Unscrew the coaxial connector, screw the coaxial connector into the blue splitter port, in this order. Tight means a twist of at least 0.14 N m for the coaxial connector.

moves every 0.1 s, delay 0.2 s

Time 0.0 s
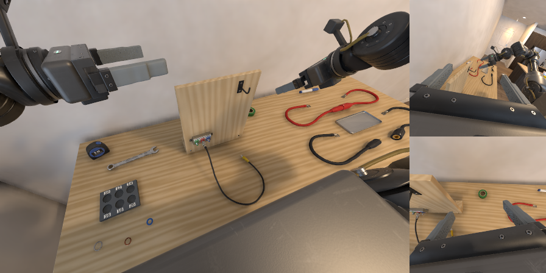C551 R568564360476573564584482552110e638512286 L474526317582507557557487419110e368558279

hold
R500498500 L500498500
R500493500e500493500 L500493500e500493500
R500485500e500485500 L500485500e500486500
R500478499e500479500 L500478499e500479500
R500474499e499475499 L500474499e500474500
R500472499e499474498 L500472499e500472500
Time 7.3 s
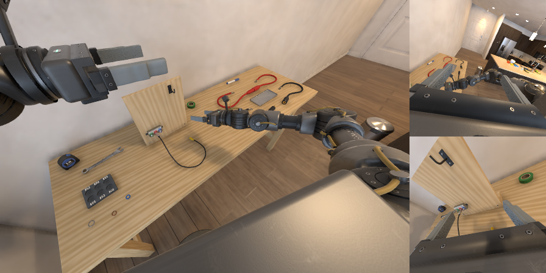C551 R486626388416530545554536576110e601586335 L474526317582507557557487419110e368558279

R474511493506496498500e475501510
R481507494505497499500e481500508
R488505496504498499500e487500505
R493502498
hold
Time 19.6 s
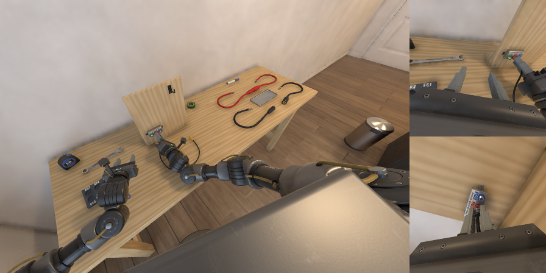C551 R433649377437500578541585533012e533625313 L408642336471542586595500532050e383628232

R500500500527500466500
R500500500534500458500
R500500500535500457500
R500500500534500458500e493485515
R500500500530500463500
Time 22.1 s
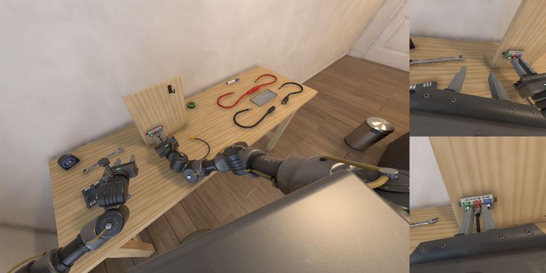C551 R433649377437501578578502563020e530618321 L408642336471542586595500532050e383628232

R500500500463500546500
R500500500466500543496
R500500499480500526500
R500499499497500504489
R500499500516500480500
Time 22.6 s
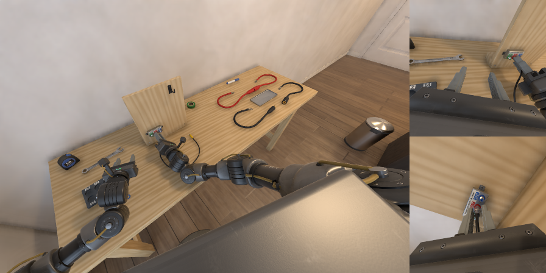C551 R433649377437500578542585534016e532625314 L408642336471542586595500532050e383628232

R500500500529500464500
R500500500536500456500
R500500500538500454495e493483517
R500500500538500453504
R500500500537500454500
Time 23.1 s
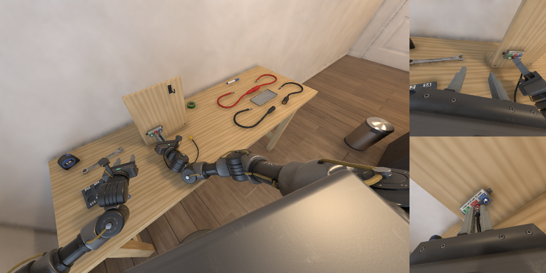C551 R433649377437500578572539558013e532622317 L408642336471542586595500532050e384628232

R500500500537500454500
R500500500538500453500
R500500500538499453500
R500500500534499457507
R500500500520500474500
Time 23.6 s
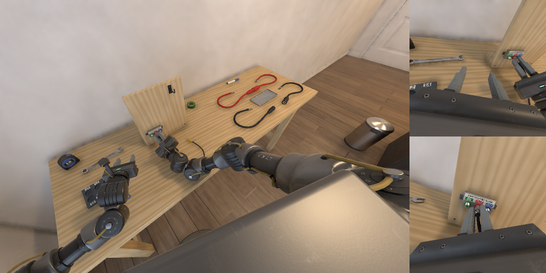C551 R433649377438500578563440550013e528614324 L408642336471542586595500532050e384628232

R500500500503500496510e497496502
R500500500485500519507
R500499501471500536500
R500500500465499544500
R500500500464500546500
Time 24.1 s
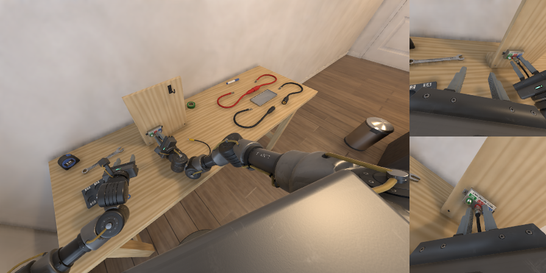C551 R433649377438500578554428543023e526611326 L408642336471542586595500532050e384628232

R501500500463500546500
R500500500463500546500e507514489
R500500500463500546500
R499500499463500546500
R500499500463500546500
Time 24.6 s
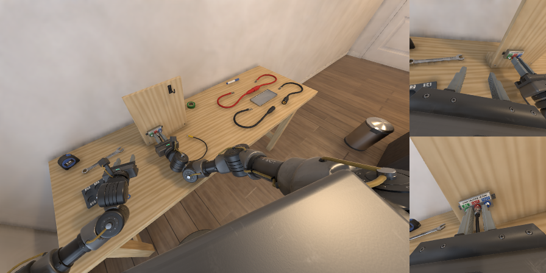C551 R433649377437500578576522561020e531619320 L408642336471542586595500532050e383628232

R501499500466500543496
R501499500480500526500
R500500500497500504492
R499500500516500480500
R499500500530500464500e494487514
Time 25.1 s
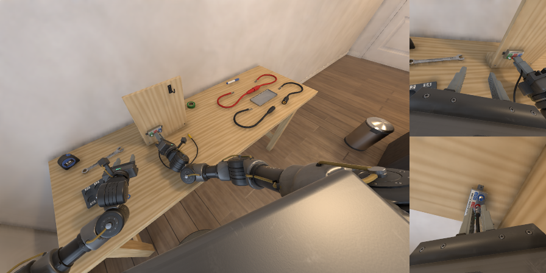C551 R433649377437500578539586532013e533626313 L408642336471542586595500532050e383628232

R499500500536500456500
R499500500538500453500
R499501500538500453504
R499501500538500453500
R500501500538500453500
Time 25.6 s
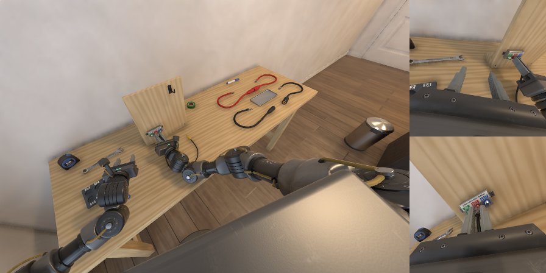C551 R433649377437500578576520561013e531620319 L408642336471542586595500532050e384628232

R500501500538500453500e490482514
R500501500538500453500
R500501501535499456500
R500500501523499471500
R500500501510500487500
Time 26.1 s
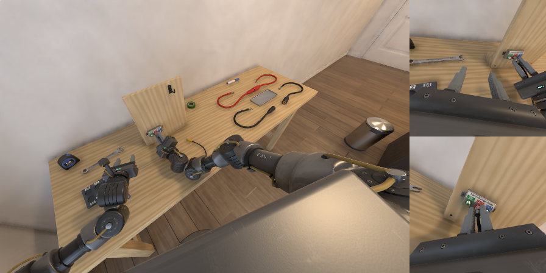C551 R433649377438499578553426541013e527613325 L408642336471542586595500532050e384628232

hold
hold
hold
hold
hold
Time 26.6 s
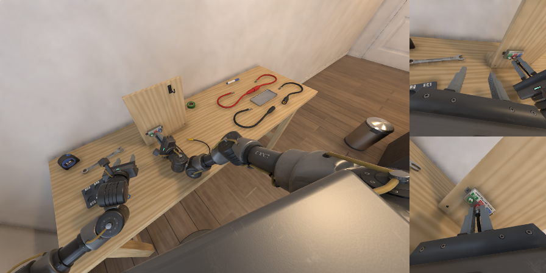C551 R433649377437500578538412530013e525610327 L408642336471542586595500532050e383628232

hold
hold
R500500501498500502507
R500500501494500507510
R500500501483500521507
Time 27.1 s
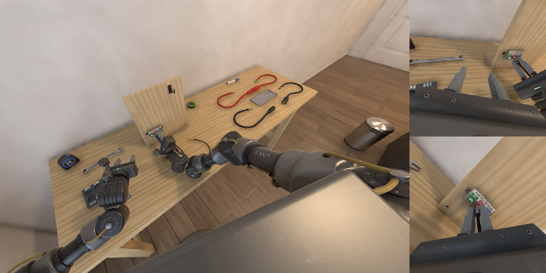C551 R433649377437500578538412530013e525610327 L408642336471542586595500532050e383628232

R500500501471500536500
R500500500465500544500
R500500499463500546500
R501500499463500546500e508514489
R500500500463500546500
